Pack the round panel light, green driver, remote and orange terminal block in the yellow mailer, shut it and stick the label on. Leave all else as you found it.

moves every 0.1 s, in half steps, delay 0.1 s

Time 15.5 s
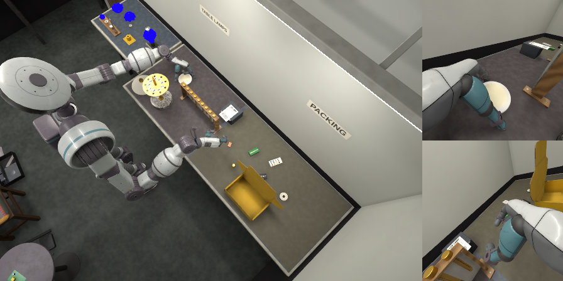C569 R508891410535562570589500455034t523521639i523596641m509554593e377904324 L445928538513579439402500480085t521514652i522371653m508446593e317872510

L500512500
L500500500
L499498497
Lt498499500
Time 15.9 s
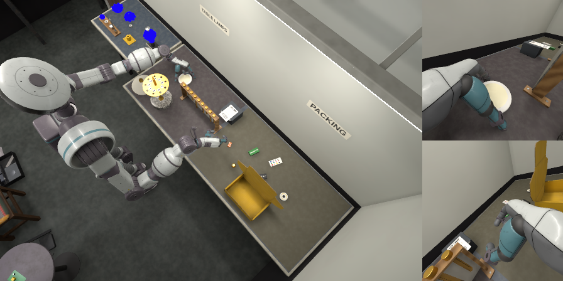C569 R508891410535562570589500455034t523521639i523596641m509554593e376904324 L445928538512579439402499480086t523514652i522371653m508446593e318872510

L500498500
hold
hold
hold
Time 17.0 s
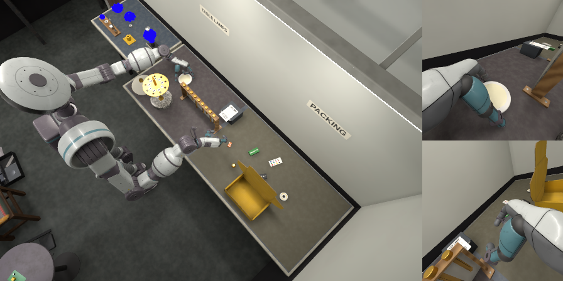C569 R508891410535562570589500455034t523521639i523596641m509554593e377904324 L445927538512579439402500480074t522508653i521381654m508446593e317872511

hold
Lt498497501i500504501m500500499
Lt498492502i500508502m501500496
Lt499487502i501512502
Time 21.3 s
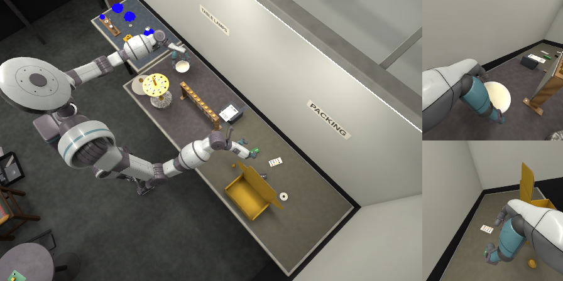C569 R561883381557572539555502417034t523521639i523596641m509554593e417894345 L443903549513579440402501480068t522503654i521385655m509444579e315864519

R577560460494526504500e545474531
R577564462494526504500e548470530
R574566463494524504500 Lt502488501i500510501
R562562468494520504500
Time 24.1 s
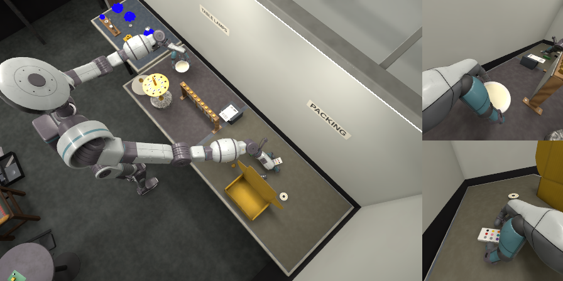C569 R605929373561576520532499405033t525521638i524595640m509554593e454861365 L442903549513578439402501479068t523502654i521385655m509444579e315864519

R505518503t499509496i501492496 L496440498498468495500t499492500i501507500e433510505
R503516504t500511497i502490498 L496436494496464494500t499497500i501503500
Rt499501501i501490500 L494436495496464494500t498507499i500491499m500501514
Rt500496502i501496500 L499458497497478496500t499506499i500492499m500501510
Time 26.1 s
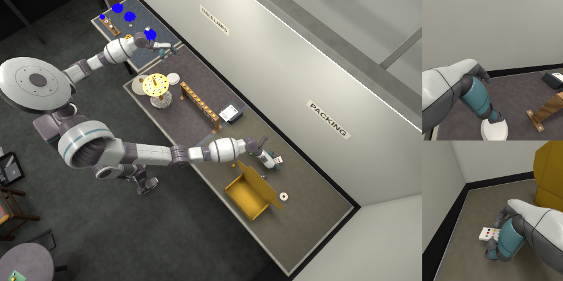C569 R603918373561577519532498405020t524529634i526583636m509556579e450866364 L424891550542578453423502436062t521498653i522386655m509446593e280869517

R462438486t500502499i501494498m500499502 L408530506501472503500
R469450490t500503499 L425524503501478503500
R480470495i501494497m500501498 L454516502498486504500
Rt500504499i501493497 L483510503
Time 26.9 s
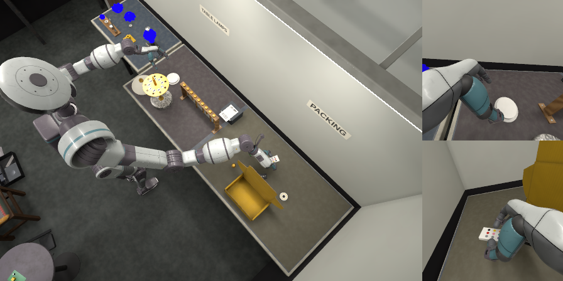C569 R595905370561577519532498405020t525528634i526583635m509556579e440876359 L405897552548579462438500422062t521498653i522386655m509446593e256870510

Rt500501499i501496498m500499503 L498500499
Rm500500502
R501502498
hold
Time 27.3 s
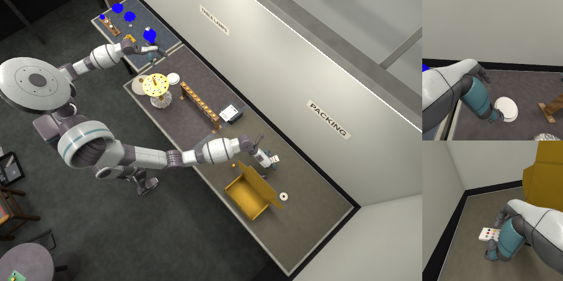C569 R595905370561577519532498405020t525528634i526583635m509555583e440876359 L405897552548579462438500422062t521498653i522386655m509446593e256870510

hold
hold
L512526488
L526550479
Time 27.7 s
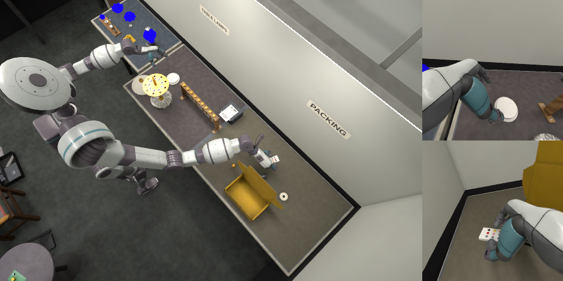C569 R595905370561577519532498405020t525528634i526583635m509555583e440876359 L405897552548579462438500422062t521498653i522386655m509446593e256870510

L536568471
L538568472
L540572468
L536570471
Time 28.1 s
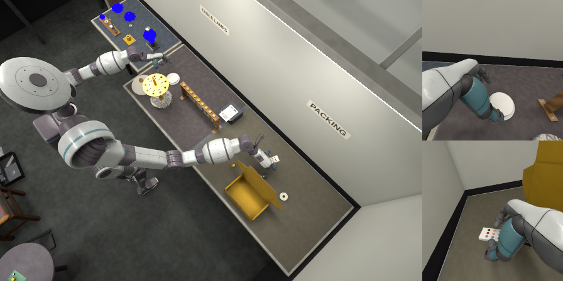C569 R595905370561577519532498405020t525528634i526583635m509555583e440876359 L413912546548579461438500422062t521498653i522386655m509446593e262876505

L530556475
L522540482
L517530488
L513524491
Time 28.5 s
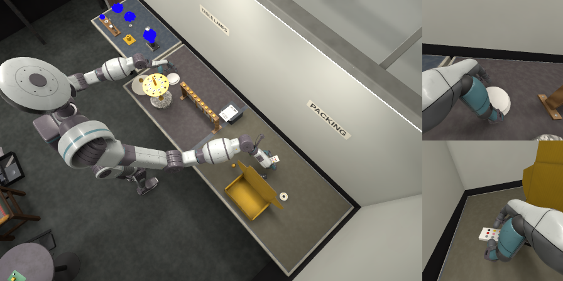C569 R595905370561577519532498405020t525528634i526583635m509555583e440876359 L419923541548579461438500422062t521498653i522386655m509446593e268882500

L507512495
L501504498
hold
hold
L500508500
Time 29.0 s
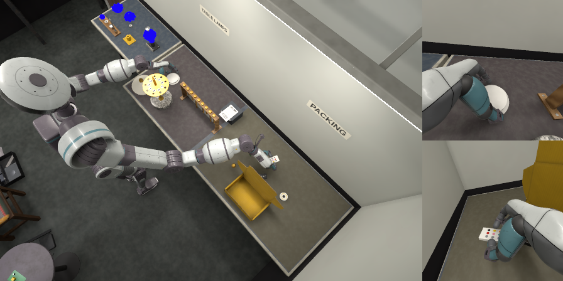C569 R595905370561577519532498405020t525528634i526583635m509555583e440876359 L420925540548579462438500422062t521498653i522386655m509446593e270883499

L500514500
hold
hold
hold
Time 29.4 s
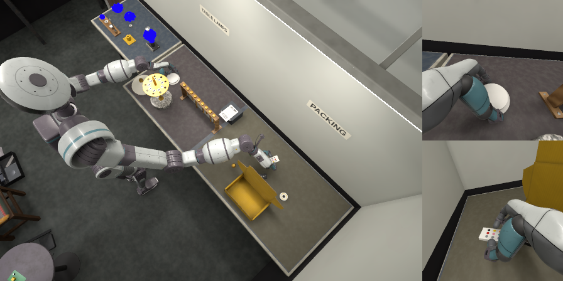C569 R595905370561577519532498405020t525528634i526583635m509555583e440876359 L420927540548579462438500422062t521498653i522386655m509446593e270884498

L500504500
L500508500
L500512500
L500500500
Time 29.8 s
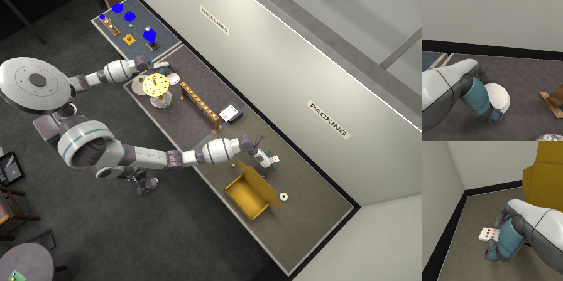C569 R595905369561577519532498405020t525528634i526583635m509555583e440876359 L420927540548579461438500422062t522498653i522386655m509446593e270884498

hold
hold
hold
Lt499499499
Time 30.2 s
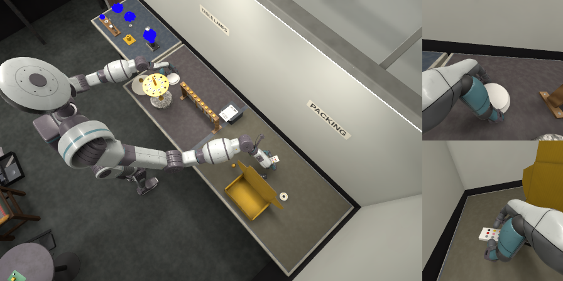C569 R595905370561577519532498405020t525528634i526583635m509555583e440876359 L420927540548579461438500422062t522498653i522386654m509446593e270884498

hold
Lt499500500i500502500
L500502500503500499500i500506500
Li500509500
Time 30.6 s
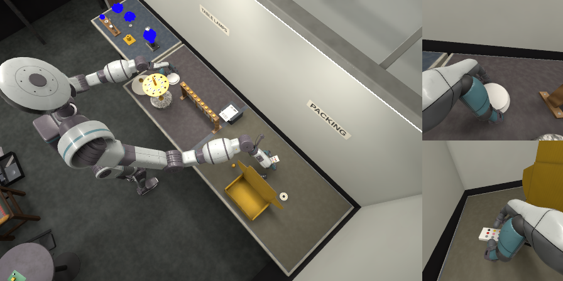C569 R595905370561577519532498405020t525528634i526583635m509555583e440876359 L420927540548579462438501422062t522499653i522388654m509446593e270884498

Li500506500
Lt500499500i500501500
Lt499495500i500504500m500500499
Lt499491501i500508501m500500496
Lt499489501i500510501
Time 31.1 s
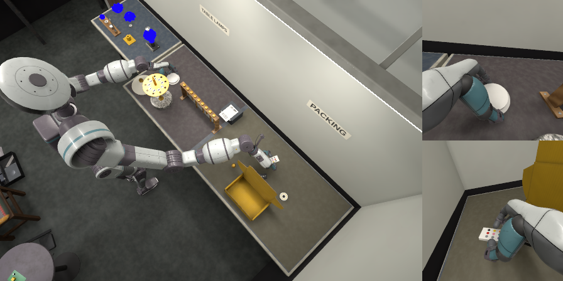C569 R595905369561577519532498405020t525528634i526583635m509555583e440876359 L420927540548579462438501422059t522498653i522391654m509446593e270884498

Lm500500496
Lt499491500i501510500m500500496
Lm500500496
L501496498m500500496
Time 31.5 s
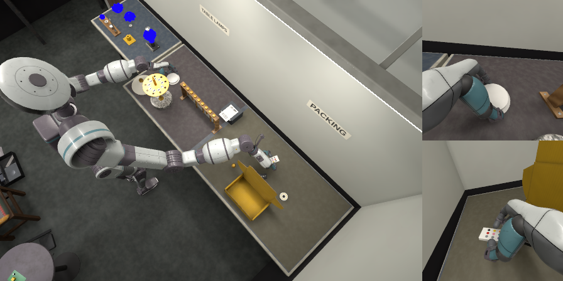C569 R595905369561577519532498405020t525528634i526583635m509555583e440876359 L420927540548579462438501422055t523494654i522393655m509446587e270884498

L501484498m500500496
L500474500
L499472502m500500496
L500474500
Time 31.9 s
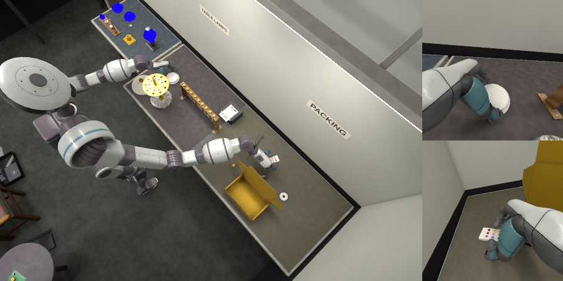C569 R595905370561577519532498405020t525528634i526583635m509555583e440877359 L420923540548579463438501422055t522495653i522394655m509446583e270884499

L500476500
L500484500t501491500m500499498
hold
hold
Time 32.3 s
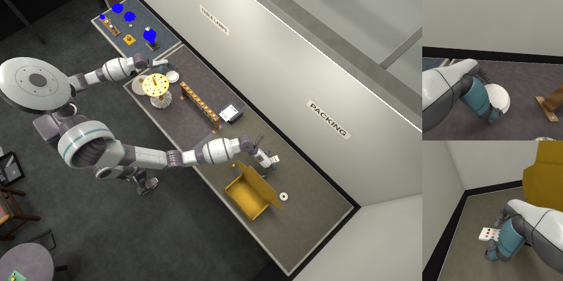C569 R595905370561577519532498405020t525528634i526583635m509555583e440876359 L420919540548579463438501422055t522495653i522394655m509445579e270883500

hold
R485480517501494498500 L501470498499492497500
R470460534504488497500 L503440495500482496500
R457444548504484497500 L503416488499474493500
R452438552504482497500 L503406488499468493500
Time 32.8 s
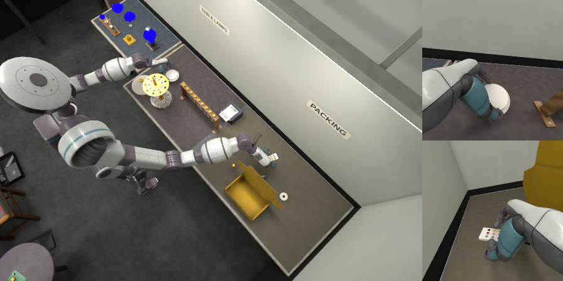C569 R592901373561576523536499407020t525528634i526583635m509555583e437879359 L421913540552578465443502418055t522495653i522394655m509445579e269884497

R450436558504480495500t500503499i501495498 L505402489499466493500
R451434559504478495500m500500498e470522492 L508400488498468490500
R450436560506478496500t500504499i501494497m500500497e477518493 L509402487498468490500t502491501i500509500
R451434559506480496500i501493497e479514497 L508400488499466493500
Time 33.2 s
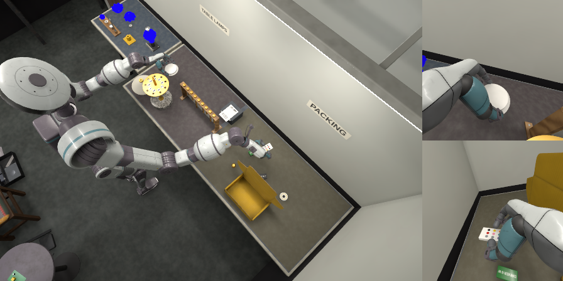C569 R581887386559574533549500413020t525528634i526583635m509555583e430885359 L422893538563574478463504407055t522495653i522394655m509445579e275891488

R450434560504480497500m500501498 L508400488499466493500
R451432559504478497500 L508398488499466493500
R451436559506478496500 L509402487497468492500e584510479
R450436560506478496500 L511402487497468492500e588504488
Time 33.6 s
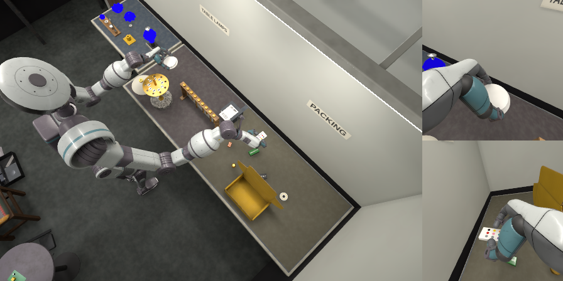C569 R569871400555571545563501422020t525529635i526583635m509556579e426888360 L424869536572569496490504401055t523495654i521394655m509445579e293897479

R450434560504478495500 L511400487499466493500e598496490
R450432560504478495500 L511398487499466493500e601488498
R451432559505480498500 L511398486499468493500e587470531
R452434561505478498500 L511404486498470495500e580460546
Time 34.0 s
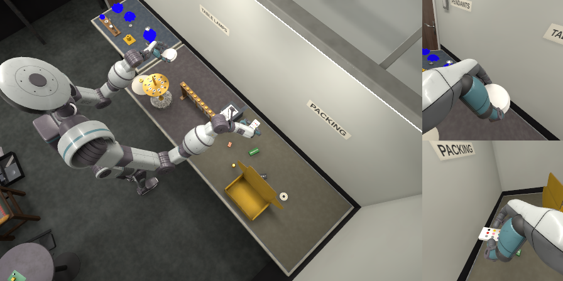C569 R558857413550567555574501433020t525529635i526583635m509556579e425888362 L426847534575565513514502401055t523495654i521394655m509445579e312894480

R452432561506478496500 L509416491498472495500e566454557
R451432559504478495500 L509434491498478495500e552458548
R451436559504478497500 L504464495499488497500
R454434558506480496500 L502484496
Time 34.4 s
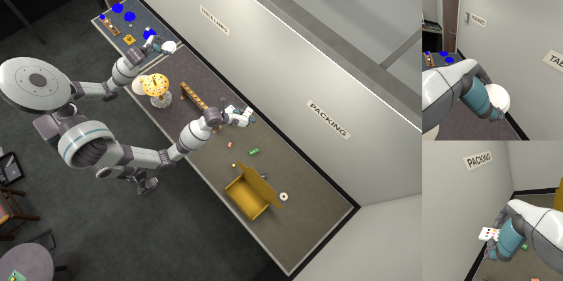C569 R547843426542564564583500445020t525529635i526583635m509556579e427886365 L428832533575561526532500405055t523495654i521394655m509445579e323887489

R459444551505482498500e514488518 Lt500491500
R466456541504486497500t499503498i501494497m500500499e513488511 L500498500
R482472523501492498500t499502498
Ri501495498
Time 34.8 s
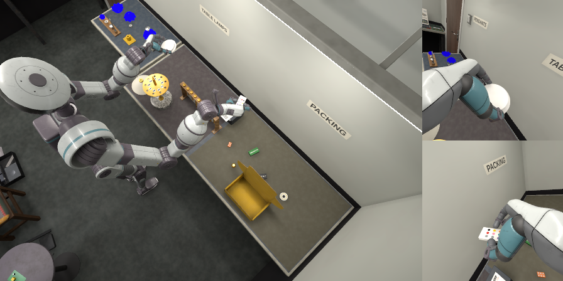C569 R538832436536562570589500454020t525529634i526583635m509556579e429884368 L428831533574561526533500406055t523495654i521394655m509445579e323887489

Rt499500499i500496499m500499502
Rm500499503
Rm500499504
hold
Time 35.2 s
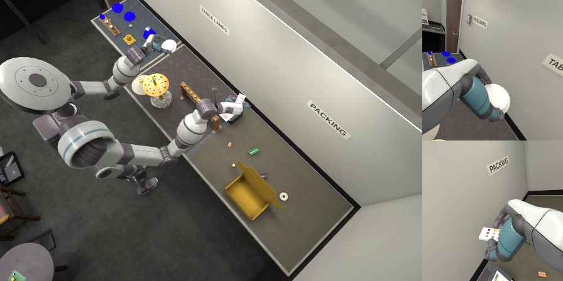C569 R538831436536562570589500455020t525528634i526583635m509555581e429884368 L428831533574562526533500405055t523495654i521394655m509445579e323887489

hold
R502500501
hold
hold
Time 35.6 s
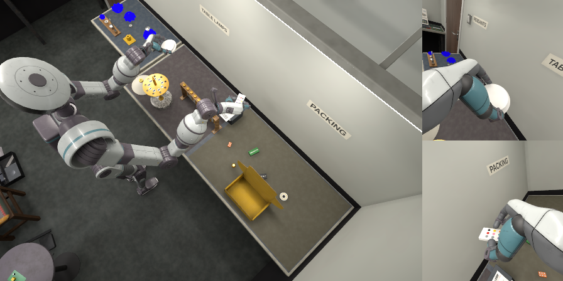C569 R539831436536562570589500455020t525528634i526583635m509555583e429884368 L428831533574562526533500405055t523495654i521394655m509445579e323887489

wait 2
B500498500
Lt499492500 B499495499
B499492498
R502502496 B498490497
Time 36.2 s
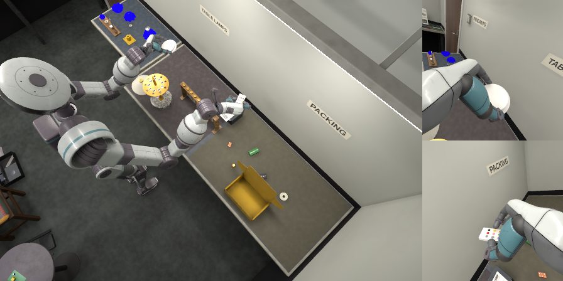C569 R540831435536562570589500454020t525528634i526583635m509555583e430884366 L429831531575562526532500405055t522495654i521394655m509445579e324887487

B498488497
B497486497
B497483496
B497481496
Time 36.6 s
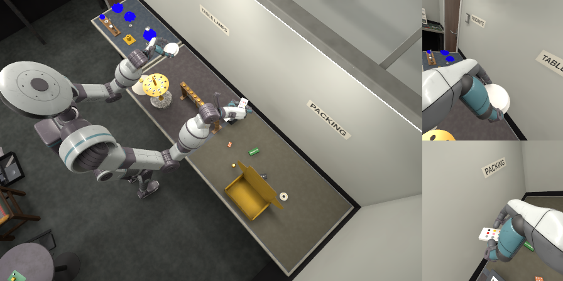C569 R543831428536562570589500454020t525528634i526583635m509555583e432884362 L433831526575562525532500405055t522495653i521394655m509445579e327887484

B496479495
B496477495
B495475494
B495473494
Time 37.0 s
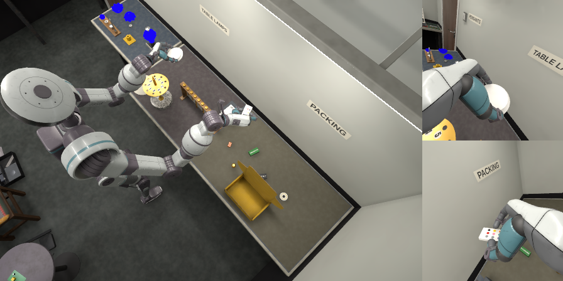C569 R549831415538562569588500452020t525528634i526583635m509555583e437884350 L441831515575562524530500405055t522495653i521394655m509445579e335887473

B495471493
B495469493
B494467492
B494466492
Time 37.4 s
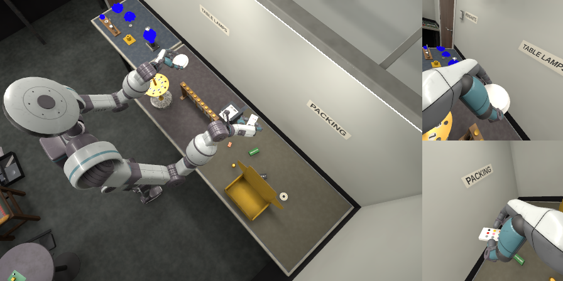C569 R555831401539562568587500451020t525528634i526583635m509555583e442884340 L449831503576562522528500404055t521495653i521394655m509445579e341887465

Lt501491500 B494465492
B493464492
B493462491
B493461491
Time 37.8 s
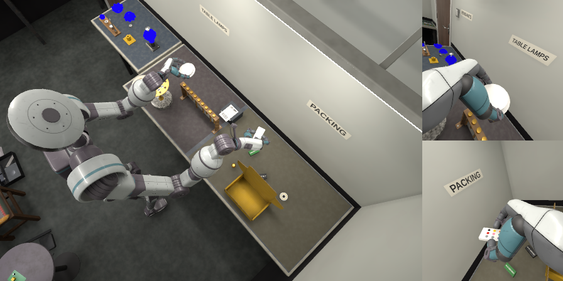C569 R563831382541562567586500449020t525528634i526583635m509555583e448884324 L460831487576562521526500403055t522495653i521394655m509445579e351887451

B493461491
B493460491
B492460490
B492459490
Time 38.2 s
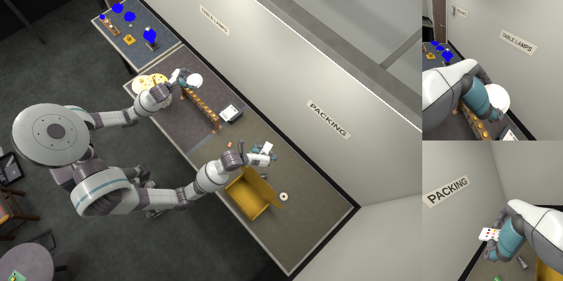C569 R572831361542562566584500446020t525528634i526583635m509555583e455884306 L471831468577562519523500403055t522495653i521394655m509445579e361887436

B492459490
B493459491
R500500500 B493459491
B493459490
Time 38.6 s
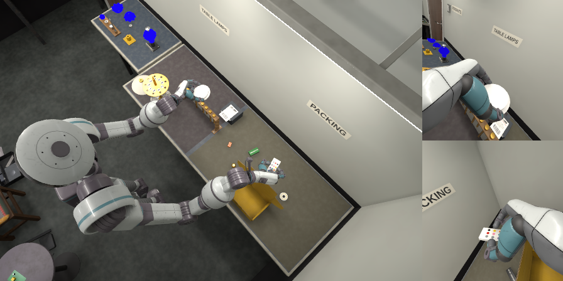C569 R580831338544562565583500444020t525528634i526583635m509555583e462884287 L482831448577562516520500402055t522495653i521394655m509445579e371887420

B493459490
B493460491
B492461491
B492462491
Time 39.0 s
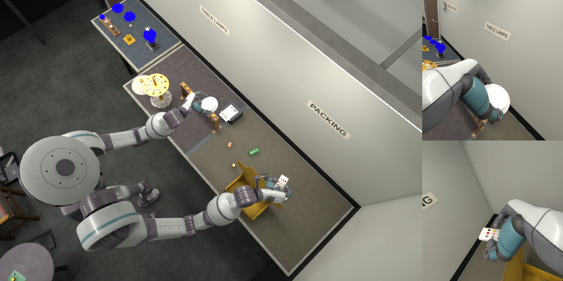C569 R588831313546562564581500441020t525528634i526583635m509555583e469884263 L494831426578562514517500402055t522495653i521394655m509445579e384887399

B493463491
B494463492
B494465492
B494466492
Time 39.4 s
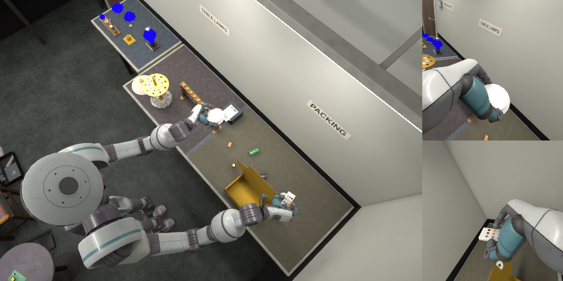C569 R594831295548562563580500440020t525528634i526583635m509555583e473884250 L502831410578562512515500401055t522495653i521394655m509445579e390887387

Lt502491501 B494468492
B494469493
B495471493
B495473494
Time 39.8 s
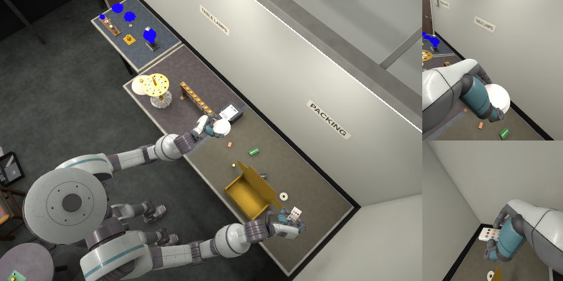C569 R598831277549562562578500438020t525528634i526583635m509555583e477884235 L509831394578562511513500401055t523495654i521394655m509445579e397887374

B496475494
B496477495
B496479495
B497481496
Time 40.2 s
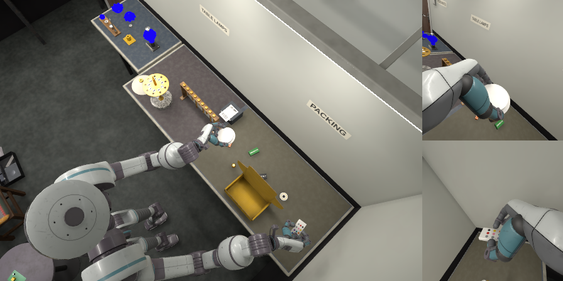C569 R603831262550562561577500436020t525528634i526583635m509555583e480884220 L516831381578562509511500401055t523495654i521394655m509445579e404887361

B497483496
B497486496
B498488497
B499491498
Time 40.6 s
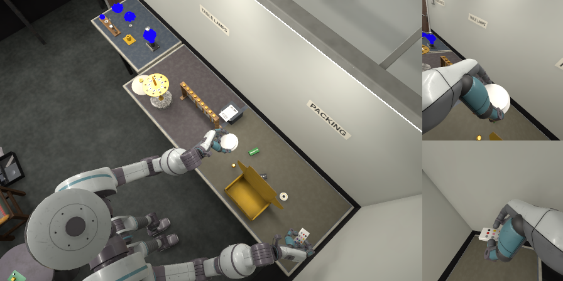C569 R605831254551562560576500435020t525528634i526583635m509555583e482884213 L519831373578562508510500401055t523495654i521394655m509445579e407887354

B499493499
B499495499
hold
hold
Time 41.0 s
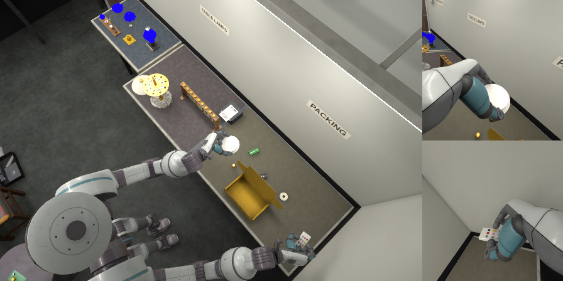C569 R605831251551562560576500435020t525528634i526583635m509555583e483884211 L520831371578562508510500400055t523495654i521394655m509445579e408887352

Lt500491500
hold
hold
hold
